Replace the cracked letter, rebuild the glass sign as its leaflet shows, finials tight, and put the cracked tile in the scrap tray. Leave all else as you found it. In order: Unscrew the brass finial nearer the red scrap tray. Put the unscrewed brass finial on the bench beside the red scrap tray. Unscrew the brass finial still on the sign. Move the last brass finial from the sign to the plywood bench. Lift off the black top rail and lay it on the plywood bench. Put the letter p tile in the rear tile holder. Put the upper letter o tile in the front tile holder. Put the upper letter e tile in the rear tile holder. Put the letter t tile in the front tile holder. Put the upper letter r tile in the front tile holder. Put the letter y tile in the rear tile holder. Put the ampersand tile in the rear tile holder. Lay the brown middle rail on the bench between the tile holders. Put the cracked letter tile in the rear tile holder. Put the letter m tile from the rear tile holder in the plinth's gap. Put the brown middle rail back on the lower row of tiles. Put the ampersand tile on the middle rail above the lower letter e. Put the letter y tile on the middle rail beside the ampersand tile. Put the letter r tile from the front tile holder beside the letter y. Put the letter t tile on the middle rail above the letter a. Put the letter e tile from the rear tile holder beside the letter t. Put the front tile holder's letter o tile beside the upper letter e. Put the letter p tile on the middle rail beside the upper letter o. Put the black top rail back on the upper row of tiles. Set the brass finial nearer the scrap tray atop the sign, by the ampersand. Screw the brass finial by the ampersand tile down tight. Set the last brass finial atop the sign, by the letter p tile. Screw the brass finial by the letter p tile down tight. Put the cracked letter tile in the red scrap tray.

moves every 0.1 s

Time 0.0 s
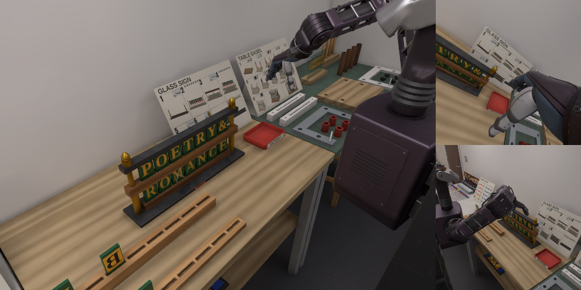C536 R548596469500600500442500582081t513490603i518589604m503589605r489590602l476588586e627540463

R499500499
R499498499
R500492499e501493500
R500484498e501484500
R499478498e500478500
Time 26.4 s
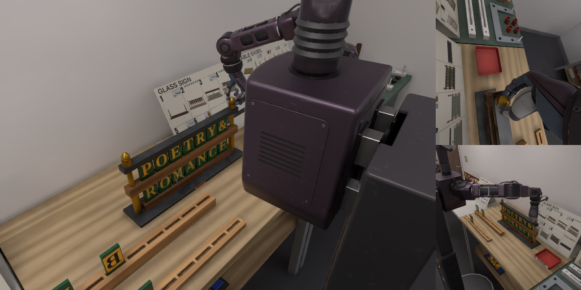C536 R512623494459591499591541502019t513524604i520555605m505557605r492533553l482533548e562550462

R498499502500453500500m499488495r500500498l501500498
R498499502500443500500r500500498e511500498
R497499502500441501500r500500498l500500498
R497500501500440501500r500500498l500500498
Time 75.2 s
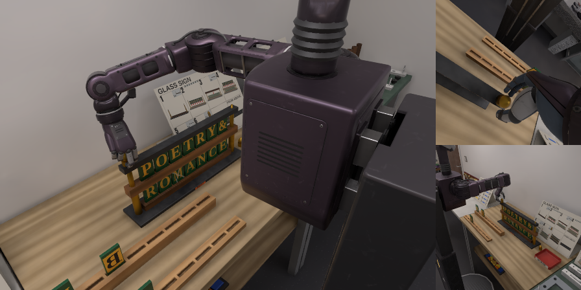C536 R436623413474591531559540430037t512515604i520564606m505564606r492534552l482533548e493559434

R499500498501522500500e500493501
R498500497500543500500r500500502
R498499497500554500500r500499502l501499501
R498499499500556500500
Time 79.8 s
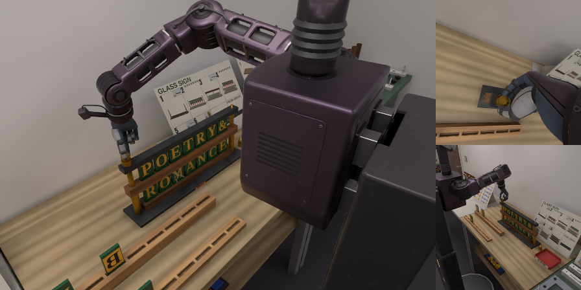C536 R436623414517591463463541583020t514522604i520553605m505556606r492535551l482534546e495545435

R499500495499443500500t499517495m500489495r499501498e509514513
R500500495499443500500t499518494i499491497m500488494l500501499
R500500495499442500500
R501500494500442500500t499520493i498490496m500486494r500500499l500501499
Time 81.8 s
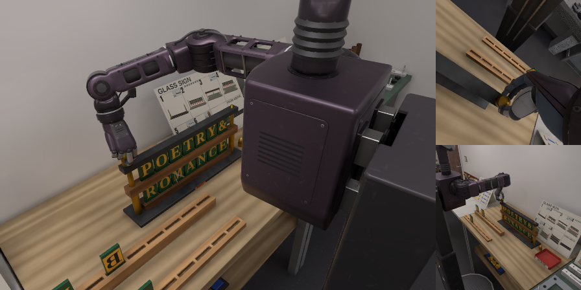C536 R437623413473591530560541431018t512524604i521553606m505556606r491536548l481535543e493560434

Rt500516495i498492497m500489495r500500499e499497499
Rt500505499i499497499m500496499r500500499
Rt500499500i500501500m500501500r500500501
Rt500497500i500503500m500503500r500500501
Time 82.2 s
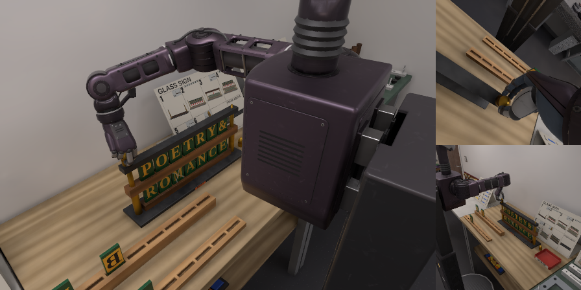C536 R437623413473591531560541431020t512523605i520554606m504557606r491536547l481535543e493559434

Rt500495500i500505500m500505500
Rt500491500i500511500m500509500r500500501l501498502
Rt500494500i500511500m501506500r500497503l501498503
Ri500506500m501502500r500499503l501499505
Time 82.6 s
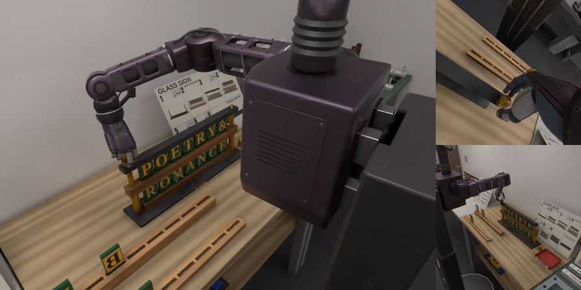C536 R436623413473591531560541431036t512515605i520564606m505565606r492535549l482533545e493559434

Ri499500500l500500504
Rr500500502l500500503
R501500498500504500500m500500499
R500500498500523500500r500500502l500500501e500494501
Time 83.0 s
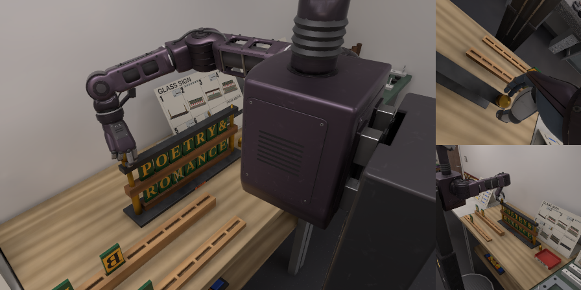C536 R436623413474591532558541430037t512515604i520564606m505564606r492534552l482533549e493559434

R498500498500543500500r500500502l500500501
R497499498500554500500
R497499498500557500500r500500502
R497499498500556500500
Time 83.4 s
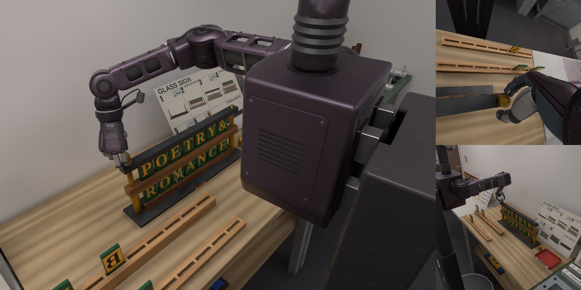C536 R436623413500591541501541409037t512515604i519564606m505564605r492534554l482533550e494557435

R498499499500556500500r500500501
R498499500500557500500r500499501
R498499501500557500500e504477502
R498500501500557500500
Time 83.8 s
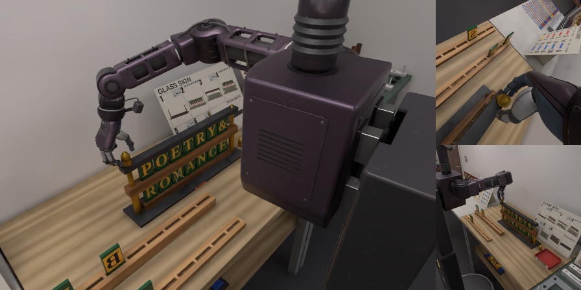C536 R436623413530591529435541436037t512515604i519564606m505564605r492534556l482533550e496553438

R499499501500557501500
R499499501500557501500e503492502
R500499502500557500500
R501500502500557500500e502501502
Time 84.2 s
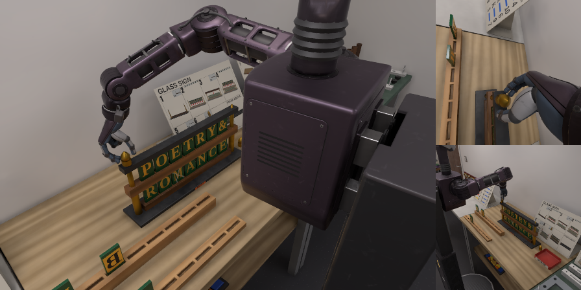C536 R436623413541591499409541502037t512515604i519564606m505564605r492533556l482533550e497548438

R501499502500558500500
R502500501500558500500
R502500501500557500500e497501497
R502499500501557500500
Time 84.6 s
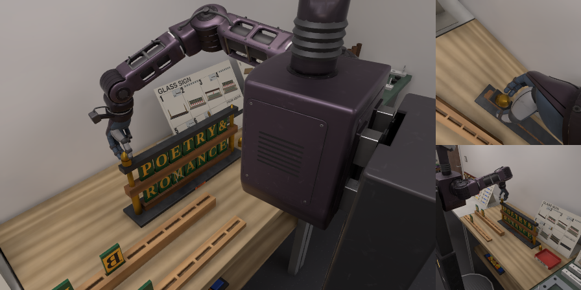C536 R436623414528591469439541567037t512515604i519564606m505564605r492533556l482533550e496548437

R503499500500557500500e493496492
R504500499500557500500
R504500498501557500500
R504500498501557499500e492497489
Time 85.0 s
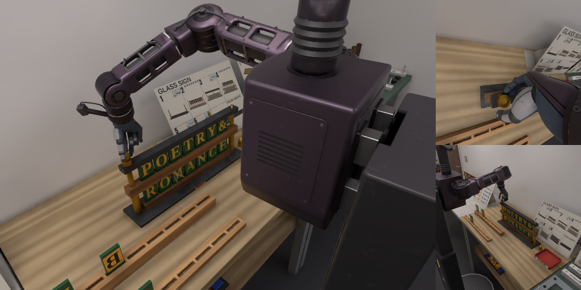C536 R436623414497591459506541591037t512515604i519564606m505564605r492533556l482533550e494547434

R503499498500557500500e490492486
R503499497500557500500
R503499496500553500500e491490485
R502500497501534500500e493490487
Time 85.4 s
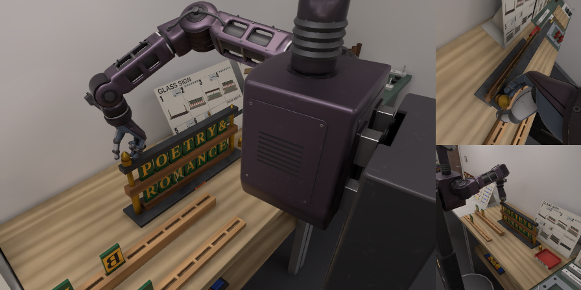C536 R437623413469591473569541559037t512515604i519564606m505564605r492533556l482533550e491544429

R500499499
R500499499500502500500
hold
hold
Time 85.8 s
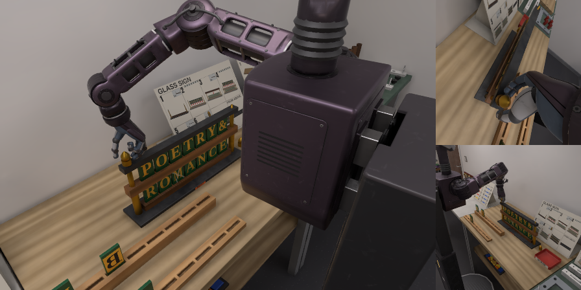C536 R436623414466591477576541551037t512515604i519564606m505564605r492533556l482533550e490542428

Rt500505500i500494499m500496500
hold
Rt500505500i500494500m500495500
Rt500504500i500496500m500496500
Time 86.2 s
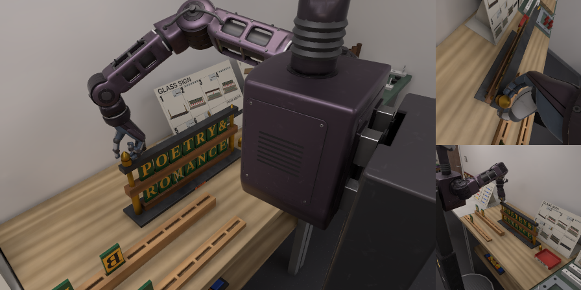C536 R436623414466591477576541551028t512519605i519558605m505560605r492533556l482533550e490542428

Rt500504500i500496500m500496500
Rt500504500i500495500m500496500
Rt500505500i500495500m500495500
Rt500499500i500495500m500501500
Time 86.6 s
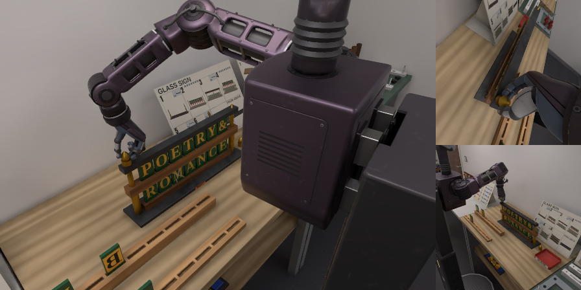C536 R437623414466591477576541551021t512522605i520554606m505557606r492533556l482533550e490542428

R500500499500488500500t501505499i500498499m500498499r500500499
R498500499500467500500t501514496i499494498m500494498r500500498l501500499
R498500500500450500500t501518494i499493497m500493497r500500497l501500498e504497505
R497500500500444500500m500492497
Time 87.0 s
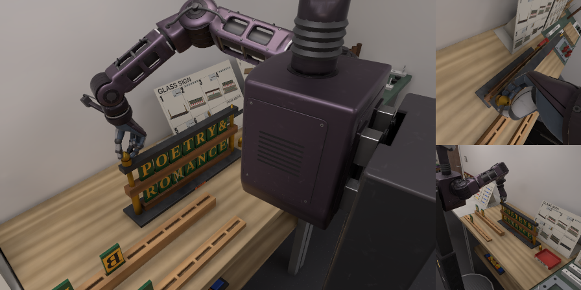C536 R436623414481591464542541581019t514523604i520554605m505557605r492533554l482533548e491542429

R497500499500443500500t500518494i499491497m499490496r500500497l501500498
R497500498500444500500t501520493i498490497m499489496l500500498
R497500498500443500500t500521493r500500498e508509513
R498500497500443501500r500500498l500500498
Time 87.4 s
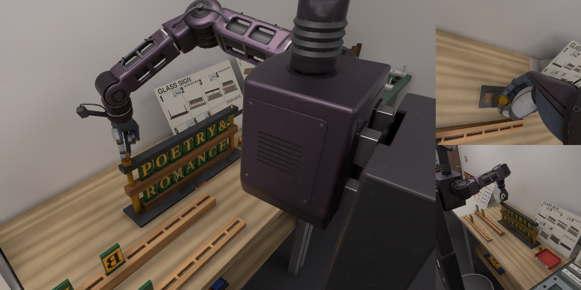C536 R436623414513591461471541587019t514524604i520554605m504557605r492533551l482533546e494543433

R499500496500442501500r500500498e510516516
R499500496500443500500
R499500496499443500500t500520493i499489496m501488495r500501498l500501498
R500500496499443500500
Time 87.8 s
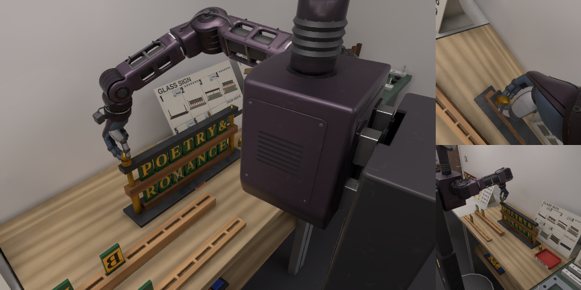C536 R436622413537591482418541540019t514524604i520554605m505557605r492534549l482534544e497549438

R501500496500443500500
R501500495500443500500e501510502
R502500495500443500500t499520493r500501499l500501499e499509500
R503500496499442499500
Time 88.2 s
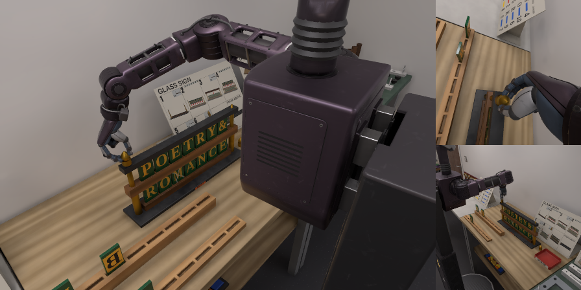C536 R436622413538591515414540468019t513524604i521554605m506557605r492535548l482535543e498553439

R503500496499443499500
R504500497500443499500e496512496
R504500498500443500500i498490497r499501499e494507494
R504500498500442500500e494506493
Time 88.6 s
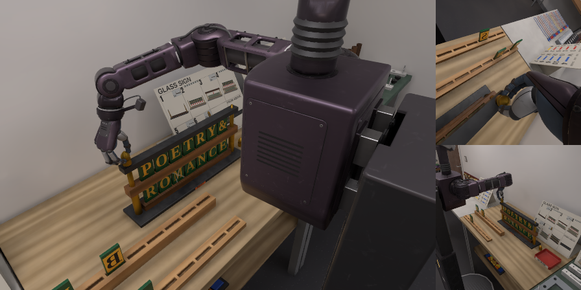C536 R436622413516591537463541416019t513524604i521554605m506557605r492535547l482535543e496558438

R504500499500442500500e493503492
R504500500500442499500e491495490
R504500500501443499500
R504500501501443500500
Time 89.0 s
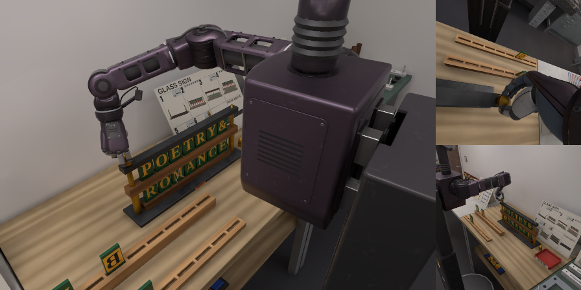C536 R436622413484591538535541416019t512524604i521554605m506557605r491536547l482535542e493557435

R503500501500455500500
R501500500500476500500
hold
R500500499501499500500
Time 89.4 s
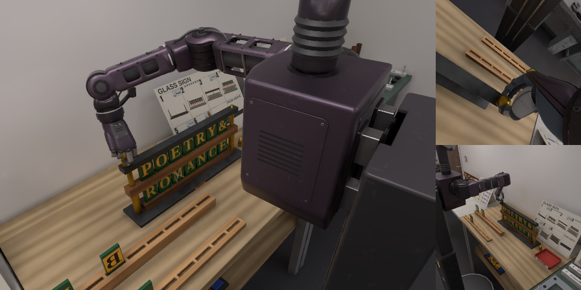C536 R437622413473592530559540430019t512524604i521554605m506557605r491536547l482535542e493559434

hold
Rt502515495i498492497m499490496
Rt500505499i499497499m500497499
Rt500499500i500501500m500501500
Rt500497500i500503500m500504500
Rt500495500i500505500m500506500
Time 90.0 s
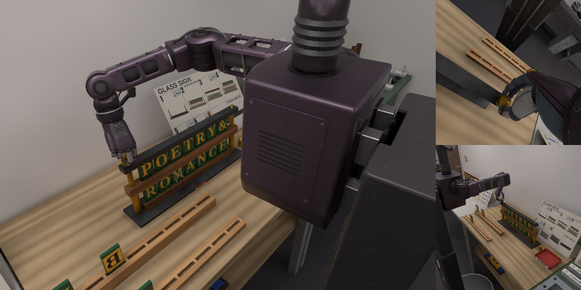C536 R436622413474591531559541430023t512522604i520556605m505560605r491536547l482535542e492559434

Rt500491500i500509500m500508500r500500503l500499503
Rt501493500i500509500m500503500r500499503
Rt501496500i500505500r500498506l501498505
R501499498500503500500i499501500r500499503l500499502
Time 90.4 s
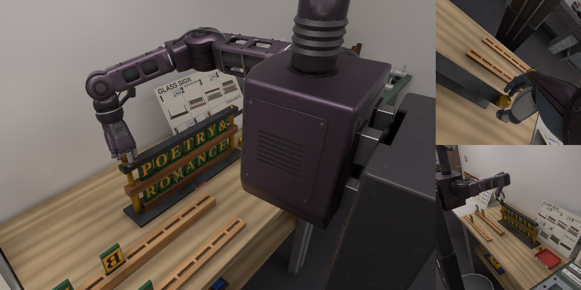C536 R436622413474591531559541430037t512515604i520565605m505564605r491534551l482533547e492559434

R500499498500522500500e500494502
R498500498500543500500r500500502l500500501
R497500498500555500500
R497499498500556500500
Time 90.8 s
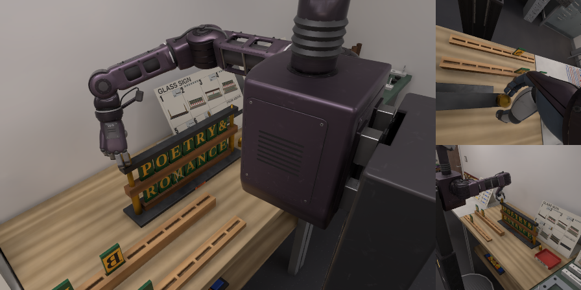C536 R436623413496591540510541409037t513515604i520564605m505564605r491534554l482533548e493557435

R497499498500556500500r500500502l501500501
R498499499500557500500l501500501
R498500500500557500500l500500501e504483504
R498500501500557500500l500500501
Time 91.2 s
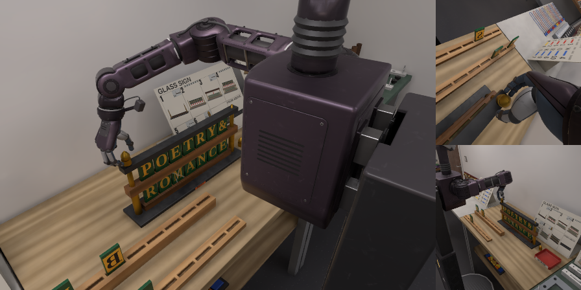C536 R436623413526591532442541430037t513515604i520564605m505564605r491534555l482533549e496554437

R498499501500557500500l500500501e502479500
R499499501500557500500
R499499502500557500500e503492502
R500499502500557500500e503498503
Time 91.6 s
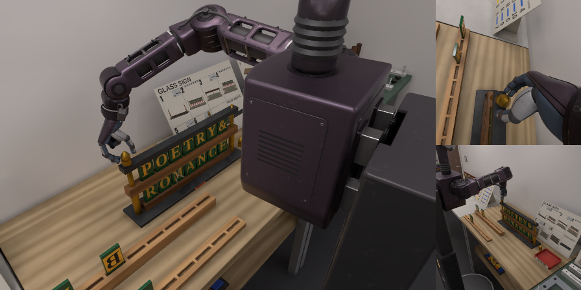C536 R436622413541591503409541493037t513515604i520564605m505564605r491534555l482533550e496547437

R501500502500558500500e503501503
R501499501501557500500
R501499501501558500500
R502499501501558500500
